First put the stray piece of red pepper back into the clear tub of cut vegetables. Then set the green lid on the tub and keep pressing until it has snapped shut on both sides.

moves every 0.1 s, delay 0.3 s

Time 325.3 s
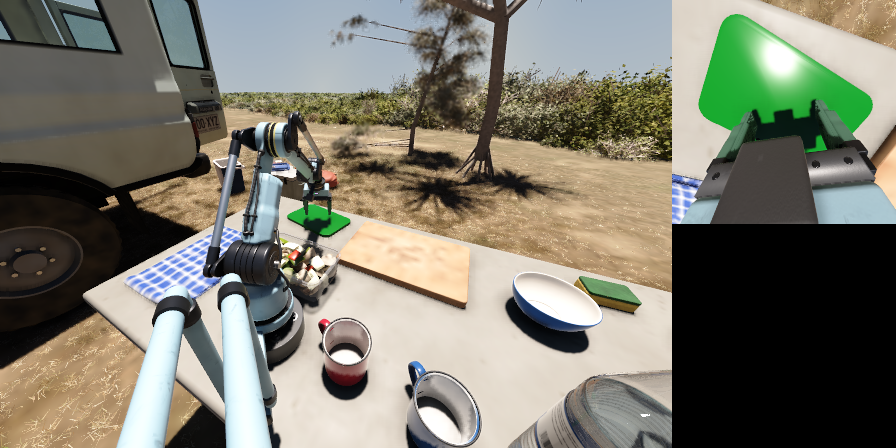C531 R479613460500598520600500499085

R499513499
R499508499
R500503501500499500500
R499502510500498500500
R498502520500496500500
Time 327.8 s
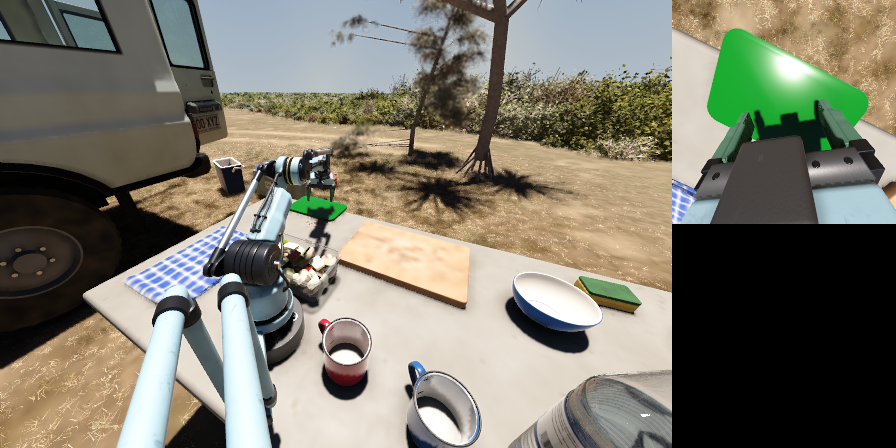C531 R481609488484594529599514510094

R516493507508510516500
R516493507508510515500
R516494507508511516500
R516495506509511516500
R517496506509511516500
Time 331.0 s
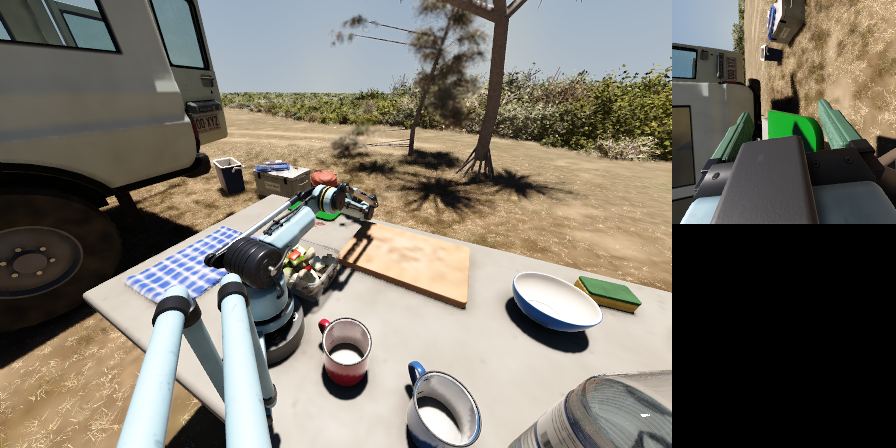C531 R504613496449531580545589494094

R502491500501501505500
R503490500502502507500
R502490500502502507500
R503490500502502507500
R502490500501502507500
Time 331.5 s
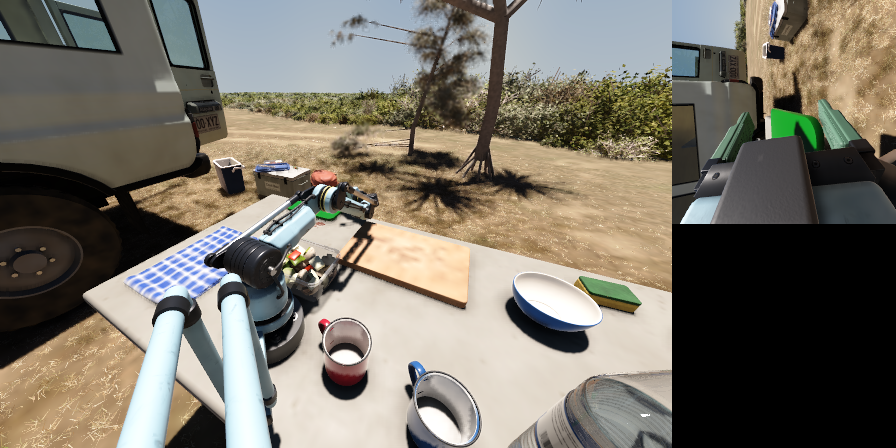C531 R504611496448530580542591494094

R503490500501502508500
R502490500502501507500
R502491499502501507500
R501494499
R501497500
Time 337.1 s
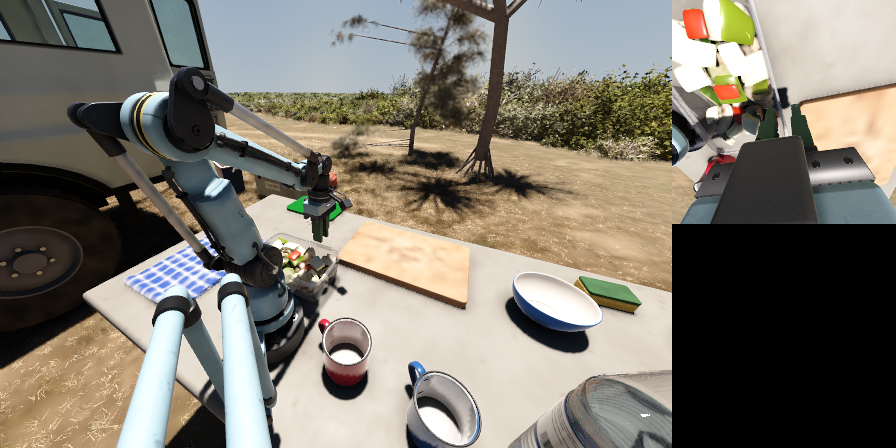C531 R487596388500600501548500588022

R500500500
hold
R500503500
R501510500
R501515500
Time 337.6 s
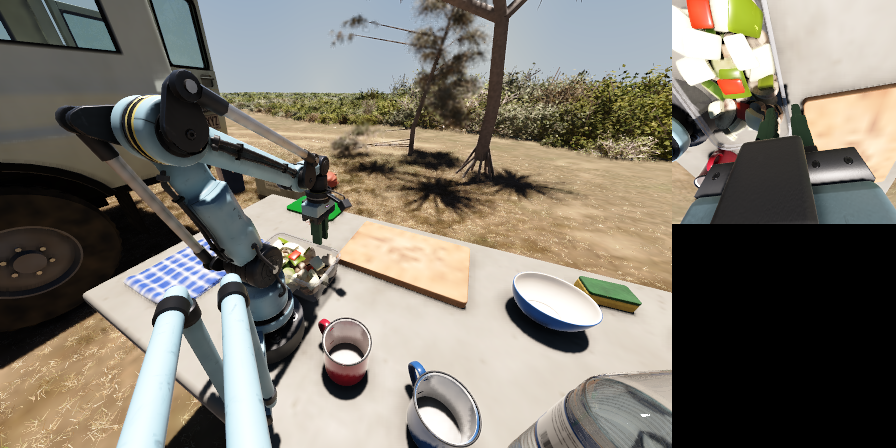C531 R487596387500600500547500588022

R501516499
R501513499
hold
hold
hold
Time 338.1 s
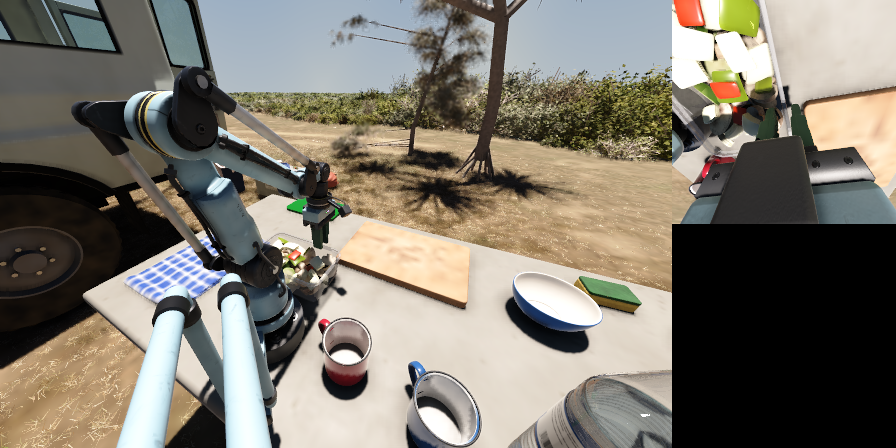C531 R487602387500600500547500588022

R500500500500500500496
hold
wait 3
R500500500500500500496
hold
R500500500500500500496
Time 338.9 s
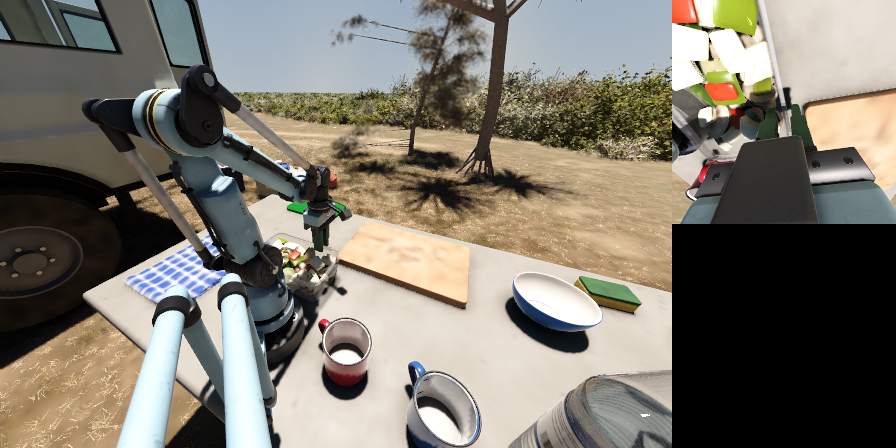C531 R487603387500600500547500588018

hold
R500500500500500500497
hold
R499500500500500500497
hold
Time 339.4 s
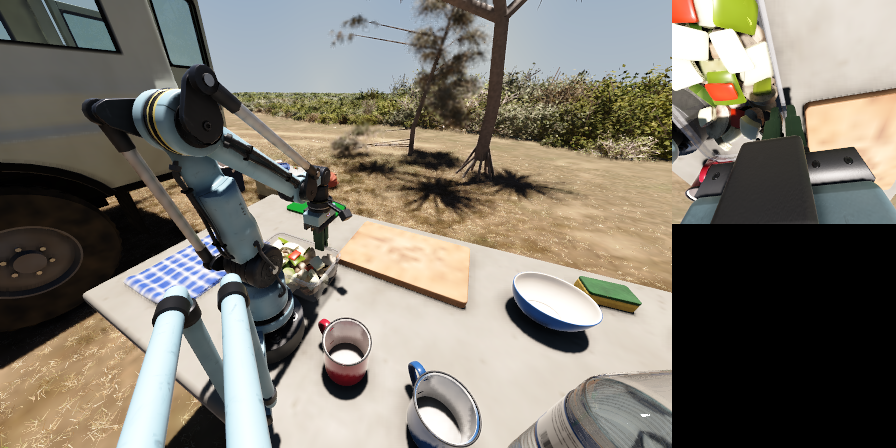C531 R487603387500600500547500588005

hold
R497500505501498500506
R491500514501494500500
R486500525501490500500
R484500532501487500500
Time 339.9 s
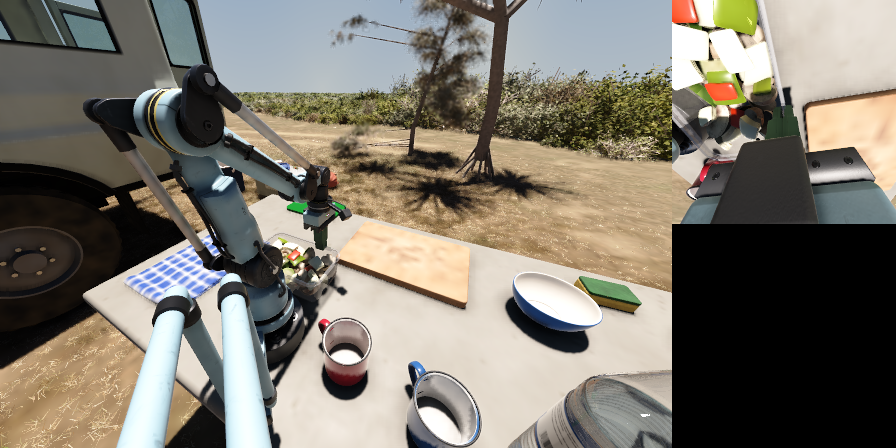C531 R487603387500600499547501588003

R485500536502486500500
R488500537502485500500
R491500539502485500500
R495500540501485500500
R498500538501486500500
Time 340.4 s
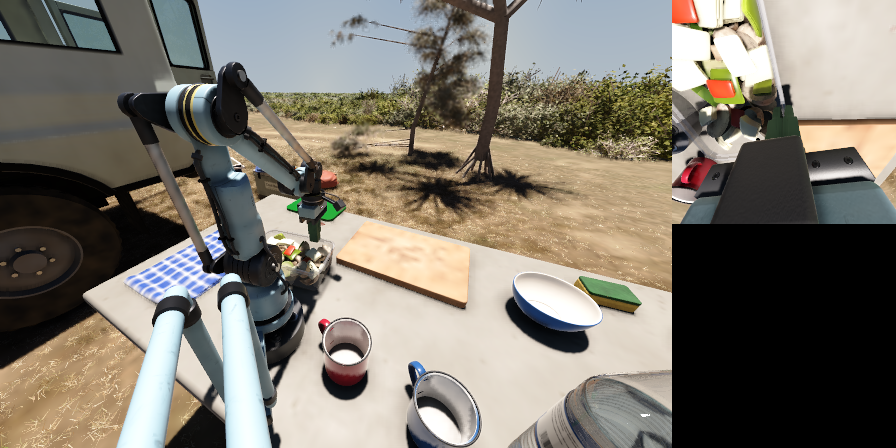C531 R480603400500600499528501596004

R501500532501489500500
R502500521502493500518
R501500510502496500500
R500500503
R500500501501500500500
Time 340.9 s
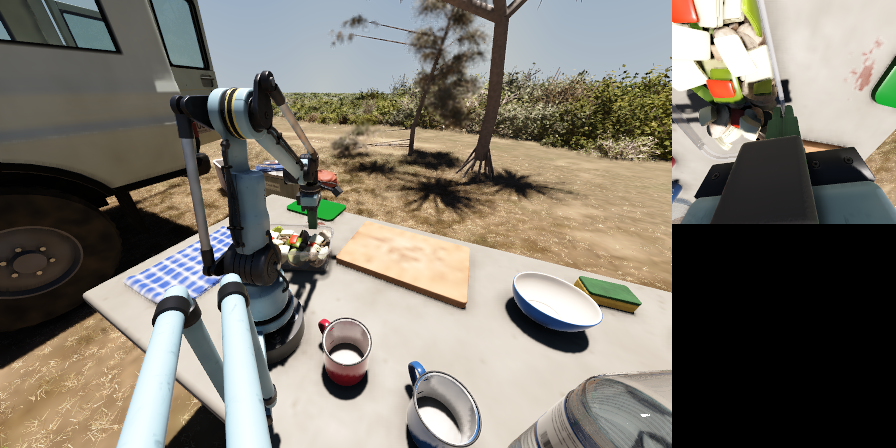C531 R479603418500600499506501600004

hold
hold
hold
hold
R501487501500501501500
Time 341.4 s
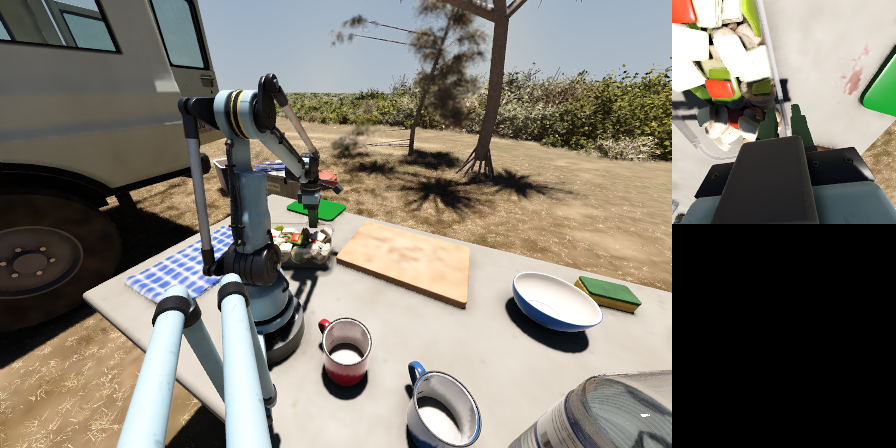C531 R479603419500600500504500600022

R501476504501503502500
R504477512503509505500
R506488520505514507540
R508494525506517509540
R507496526507518510540
R507496525506518510540
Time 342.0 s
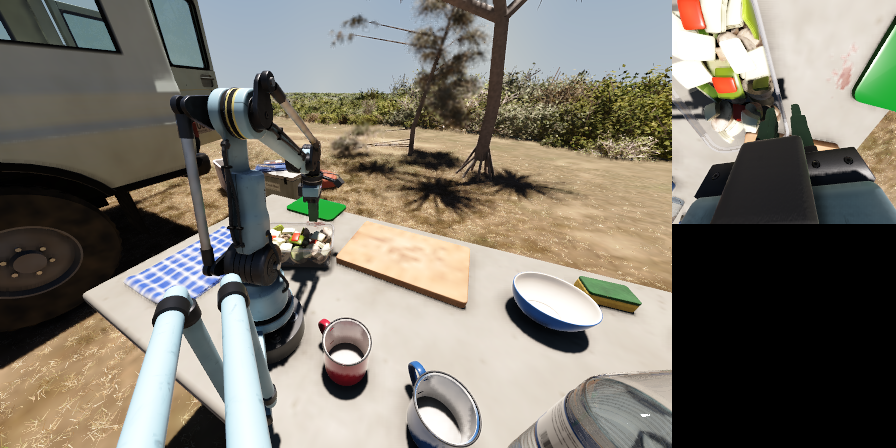C531 R479596421497600502509498600022

R507497525506518510540
R507498524505517510540
R508499525505517511540
R508499525504518512531
R508499525504518512500
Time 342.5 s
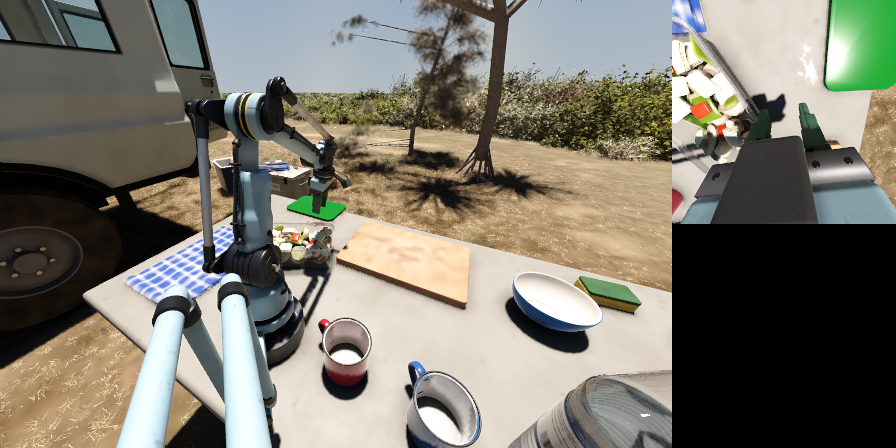C531 R483594435482597516542493591056

R507499524504517511500
R507500523504517511500
R508501524504517512500
R508501524503516513500
R508501524503516513500
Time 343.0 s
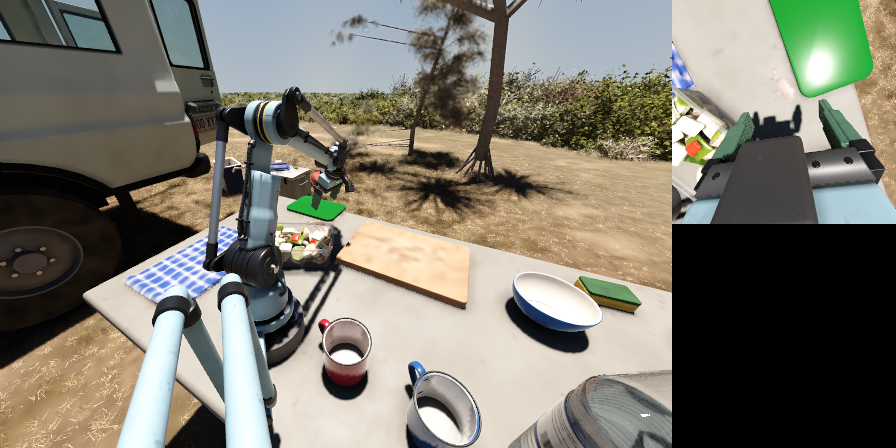C531 R487593447470591530568498574094

R508501523502516513500
R508502523502516513500
R508502524502516513500
R508502524502516514500
R508503523502516514500
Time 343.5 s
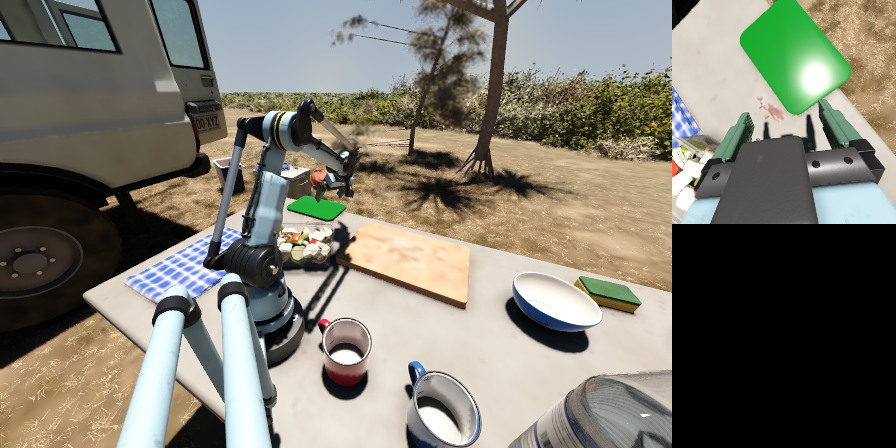C531 R491594459461581544585512552094

R508503523502515514500
R508503523502515514500
R508504522501514515500
R508504522501514515500
R509505523501514515500
